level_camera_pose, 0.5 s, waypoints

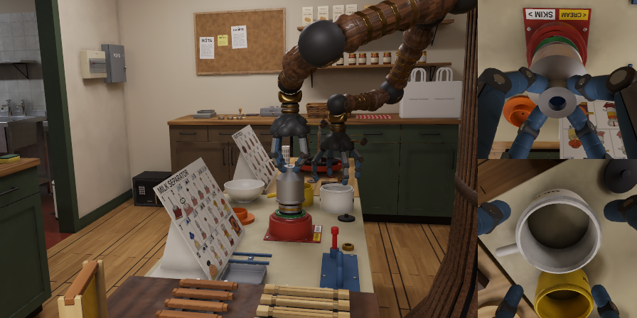R 377 424 1782, 0 100 0, -99 0 -14, 147, tips 0 -83 179, 83 0 179, 0 84 179, -83 0 179. L 163 323 1508, 0 100 0, 55 0 -83, 38, tips 0 29 178, 29 0 177, 0 -29 178, -29 0 178. Base. Camera 1337, -1 19 98, 100 3 0
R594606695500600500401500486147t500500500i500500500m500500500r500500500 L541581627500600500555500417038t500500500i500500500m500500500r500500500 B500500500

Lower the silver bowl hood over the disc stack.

R594606695500600500401500486148t500501500 L541590627499600500555500417023t500485492i478501488m501522488r522501488
